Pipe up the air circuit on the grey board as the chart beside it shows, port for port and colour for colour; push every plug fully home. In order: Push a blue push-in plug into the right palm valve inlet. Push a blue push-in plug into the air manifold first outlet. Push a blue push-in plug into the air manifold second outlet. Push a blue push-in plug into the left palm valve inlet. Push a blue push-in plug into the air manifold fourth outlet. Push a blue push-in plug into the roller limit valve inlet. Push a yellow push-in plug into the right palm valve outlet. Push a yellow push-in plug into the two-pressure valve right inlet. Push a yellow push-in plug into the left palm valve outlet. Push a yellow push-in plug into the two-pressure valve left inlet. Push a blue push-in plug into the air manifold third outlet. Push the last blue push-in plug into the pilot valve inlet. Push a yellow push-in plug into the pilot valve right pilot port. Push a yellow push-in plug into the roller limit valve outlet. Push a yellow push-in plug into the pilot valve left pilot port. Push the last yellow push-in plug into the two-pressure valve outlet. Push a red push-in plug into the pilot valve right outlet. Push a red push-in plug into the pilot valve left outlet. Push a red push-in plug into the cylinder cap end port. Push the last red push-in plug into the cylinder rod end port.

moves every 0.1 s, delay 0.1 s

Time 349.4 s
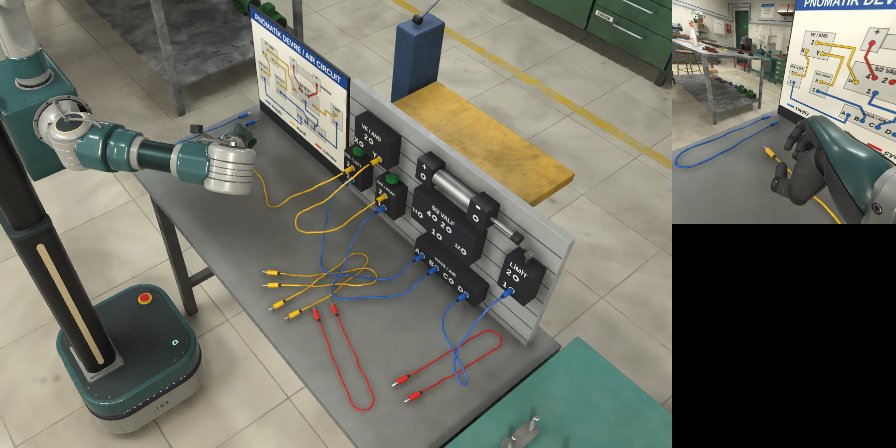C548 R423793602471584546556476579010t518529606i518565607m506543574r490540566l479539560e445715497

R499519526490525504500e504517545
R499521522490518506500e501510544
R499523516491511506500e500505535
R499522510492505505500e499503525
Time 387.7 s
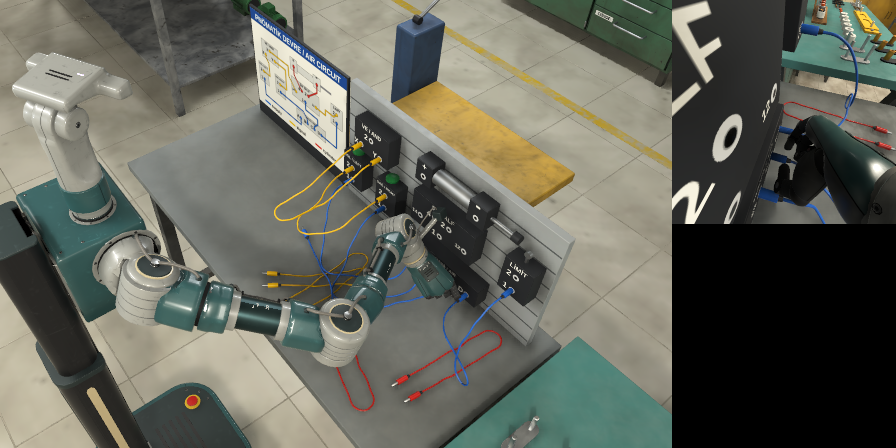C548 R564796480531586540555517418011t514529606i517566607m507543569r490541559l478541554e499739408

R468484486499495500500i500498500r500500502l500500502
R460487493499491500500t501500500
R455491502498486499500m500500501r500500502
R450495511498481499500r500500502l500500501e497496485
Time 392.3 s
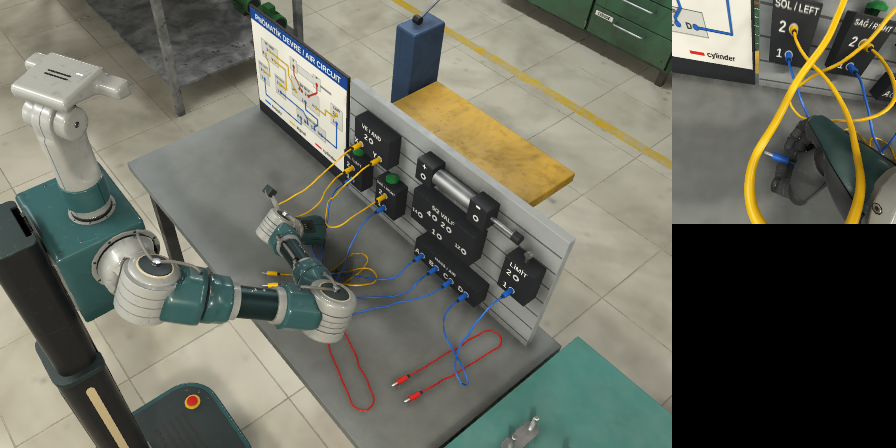C548 R479812532483590541593500537010t517529606i517565608m506543574r490540566l479539559e494750428

R499505500e500499503
R499505501
R499506500
R498506500
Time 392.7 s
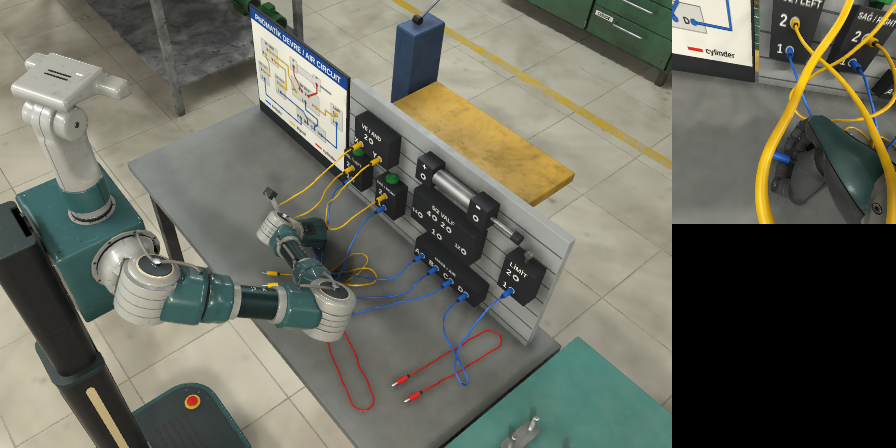C548 R479814532484590541593500537010t517529606i517565608m506543574r490540566l479539559e494750429

R499499500
Ri500500501
hold
R498500500
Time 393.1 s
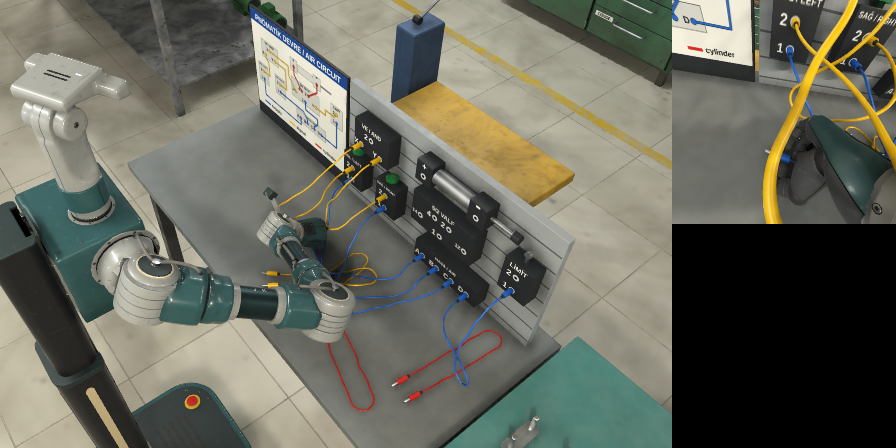C548 R479814532483590541593500537010t518529606i517565608m506543574r490540566l479539559e493750429

hold
hold
R499500498t500505500i501495500
R500500495
R501500493i500495500
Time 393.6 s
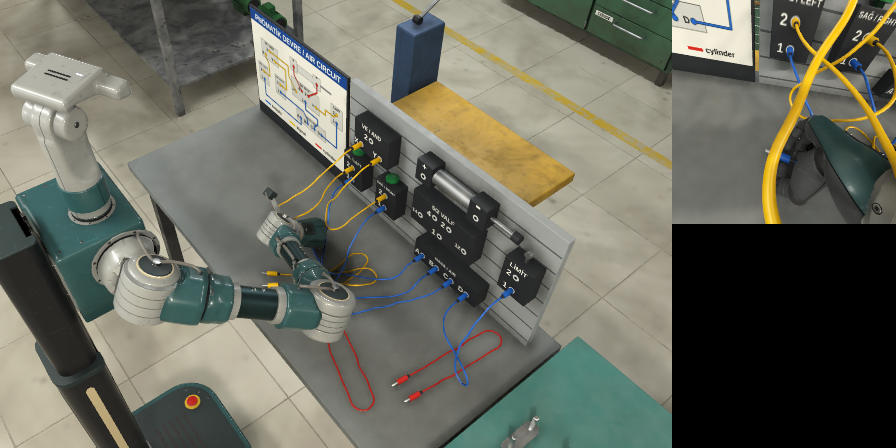C548 R479814532484590541593500537009t518530606i518564608m506543574r490540566l479539559e493750428

R502501492i500495500
R501503494t500501500i500495500
R500505497t500501500i501495500
R499507499t499500499i500498499
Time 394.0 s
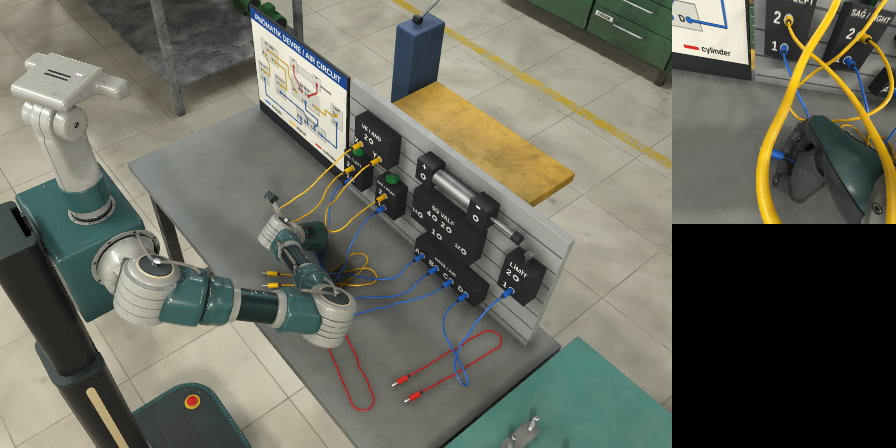C548 R480814529484590541593500537001t518534606i518558608m506543574r490540566l479539559e494750426

Rt500504498i501496498m500500498r500501498l500500499
R498507499t500507497i501493497m500500497r500500497l500500497
Rm500500497
Rt500507498m500500497r500500497l501501497
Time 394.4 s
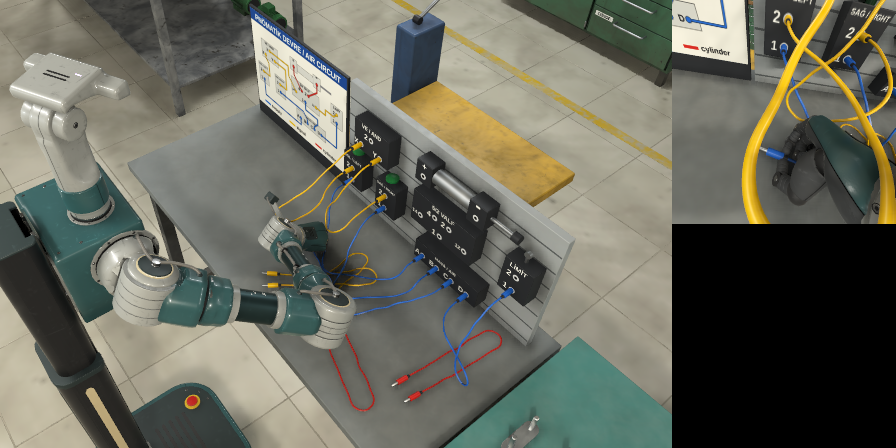C548 R480814529484590541593500537000t519535605i519556606m506543572r490540564l479539558e494751425

Rm500500497r500500497
Ri501493497m500500497l501501498
R498506499499501500500t500512494i502489494m500500497r500500497l500500498
R498505499t501518490i503483490m500500497l500500498
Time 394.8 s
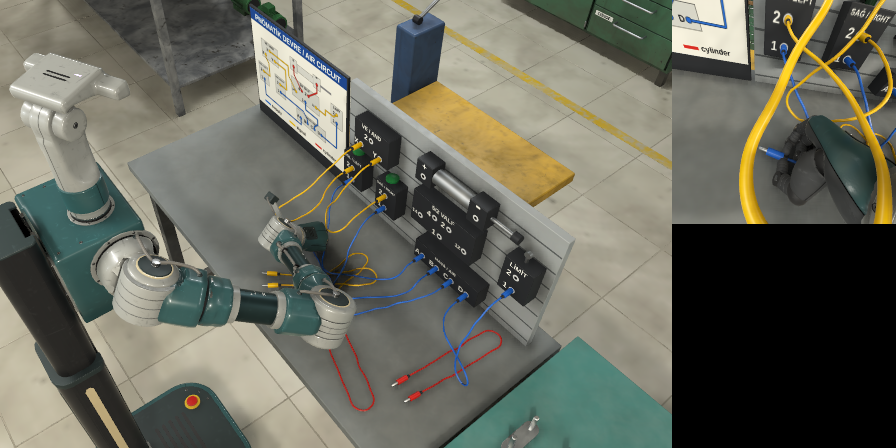C548 R480814529484590541593500537000t519535605i519556607m506543569r491540561l479540555e494751425

R497502497t502519489i504483489m500500497r499501497l500500498
R494499495499500500500m500500497l500501498
R488496491t502519489i504482488m500501498
R482493488
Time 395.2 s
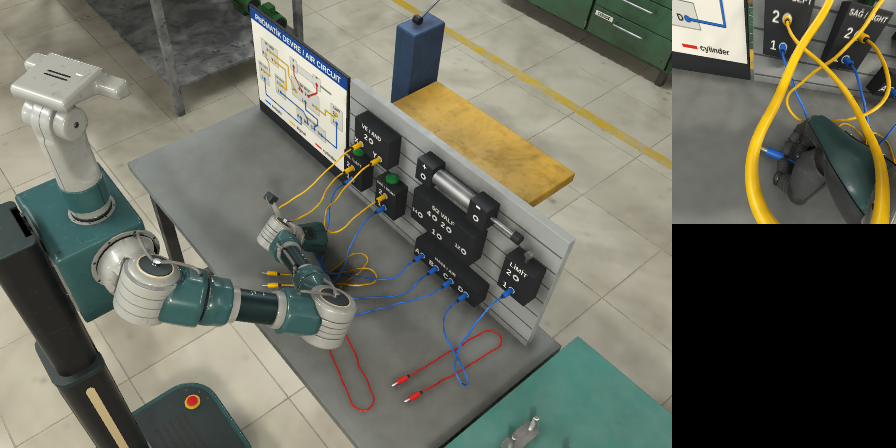C548 R479814529484590541593500537000t518535606i519556607m506543565r490541558l479541552e494751425

R478491484t501516491i503485490m500501499r500501499l500501499e501500492
R474492481t501511494i503488493m500501498r500501498e500501492
R472493479t501509495i502490495e499503492
R472494479t501511494i502488494r500502499e498505492
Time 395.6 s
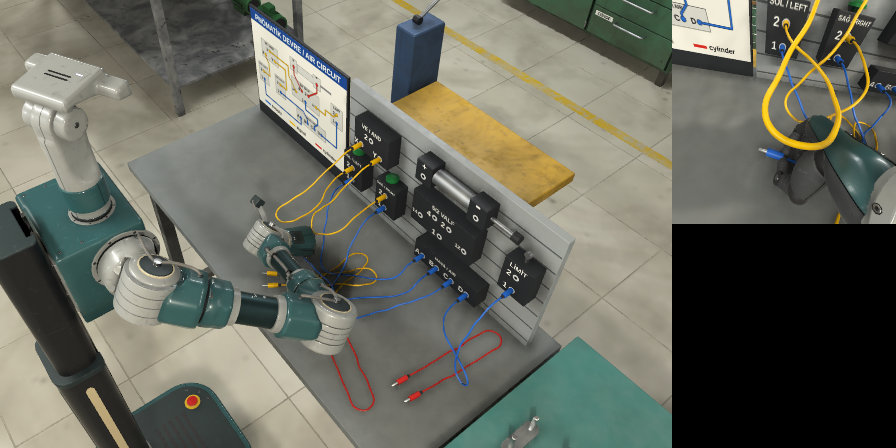C548 R470810521484590541593500537000t518535606i519556608m506545562r490542556l478542551e494752421

R474491481t501513493i503487492e499503494
R477485484t502515491i502485490m500500501
R486478487500501500500t502514492i500487491
R497472489500504500500t502515491i503485490
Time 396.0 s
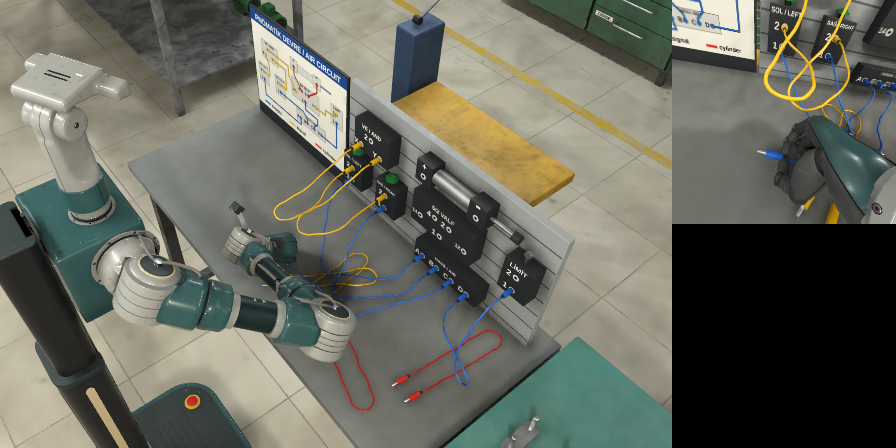C548 R460807514484590541593500537000t517535606i519555608m506545562r490543556l478542551e494753419

R511468489499508501500t502517490i504484489e508485493
R524467487499513503500t502515491i503486490e509480489
R536468485499517503500t502517490i504484489e509479483
R544471482499521504500t502519488i504482487e507480479
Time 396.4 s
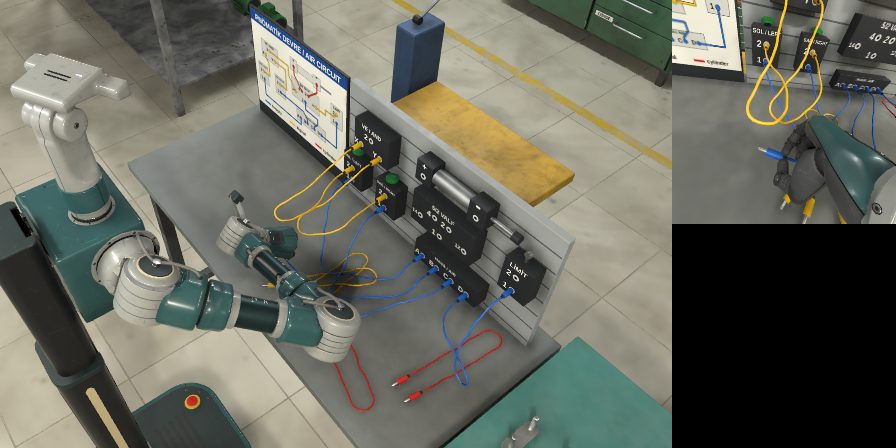C548 R465794508487590542597502526000t517535606i519555608m506545563r490543556l478542551e496747416

R548475480499523505500t502518489i504483488e506481477
R551480479499524505500t501516490i503485489
R552485478499525504500t501515492i503486491
R553488478500526504500t500510495i502490494m500500499
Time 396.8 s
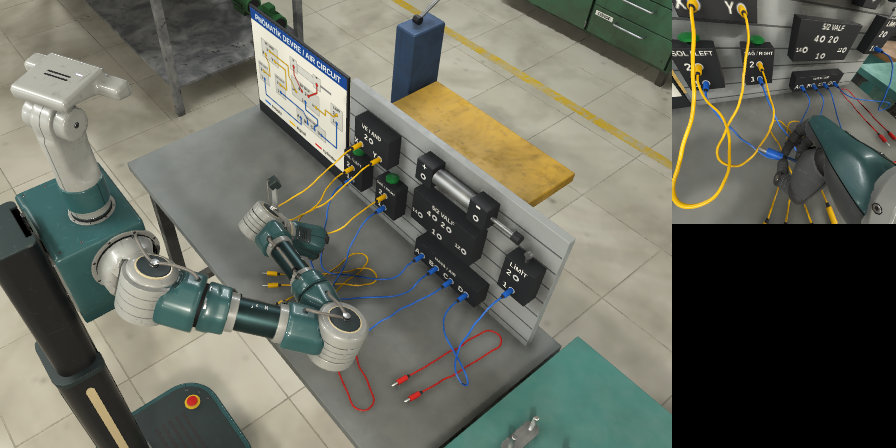C548 R485784500494590544599509494000t517535606i519555608m506545563r490543556l478542551e499740407

R553490478501525504500t500509495e500489482
R553490478501525504500i502491494e501488484
R552488478502525504500t502510495i502490495e500491488
R550487479502524504500e500492491
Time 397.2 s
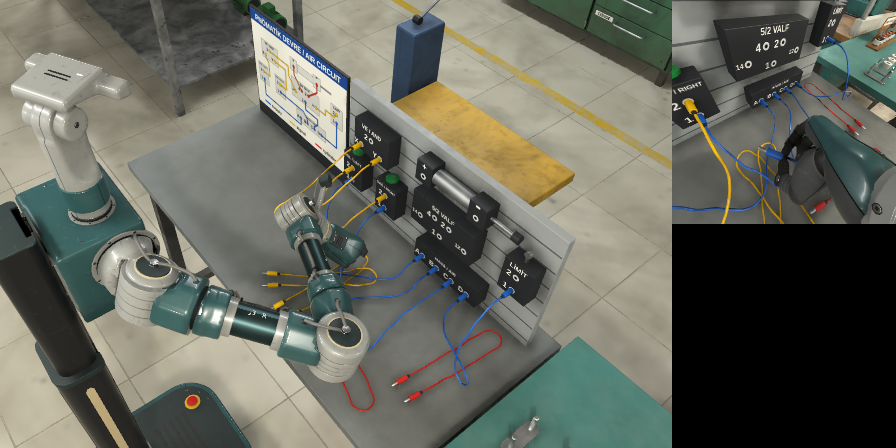C548 R509779491505589545590516459000t516535607i519555608m506545562r490543556l478542551e499735399

R548487481502523503500e501492495
R546487485502521502500e502493500
R542491491502517502500
R538495499502513501500
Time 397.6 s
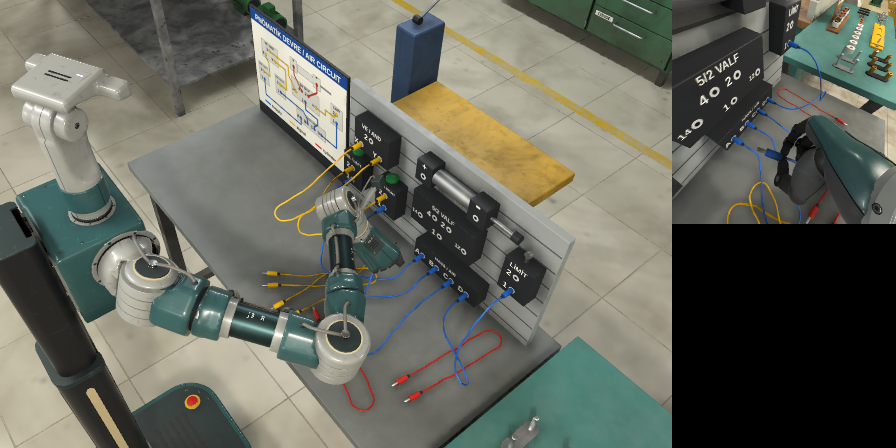C548 R530774483515588545570523433000t516535607i520554608m506545562r490543556l478542551e499732397

R531500506501508500500t502513493i501489493m500500501
R524503511500504500500t503515492i502488492
R516504512t503516491i502486491
R510503509i503487491
